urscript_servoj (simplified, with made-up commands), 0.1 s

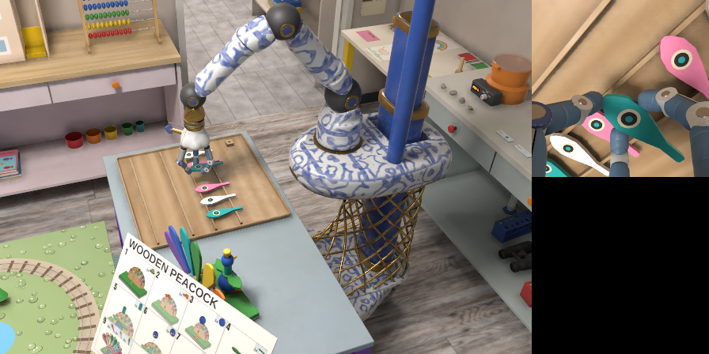R joints -5 33 -14 105 12 42 149, 519 -45 63, 2 1 -100, -96 -27 -2, 35, tips 0 -25 146, 24 13 146, -22 11 146. Torso joints 480. Base. Camera 835 1339 1140, -29 -73 -62, -94 35 2
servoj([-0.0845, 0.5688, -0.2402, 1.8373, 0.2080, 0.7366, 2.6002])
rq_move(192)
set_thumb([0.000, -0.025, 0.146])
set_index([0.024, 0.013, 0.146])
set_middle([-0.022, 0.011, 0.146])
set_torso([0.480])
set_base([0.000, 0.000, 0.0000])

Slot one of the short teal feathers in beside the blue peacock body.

servoj([-0.1130, 0.4955, -0.2062, 1.9113, 0.2433, 0.6340, 2.5847])
rq_move(219)
set_thumb([0.000, -0.022, 0.145])
set_index([0.015, 0.009, 0.143])
set_middle([-0.015, 0.011, 0.144])
set_base([0.000, 0.000, 0.0001])
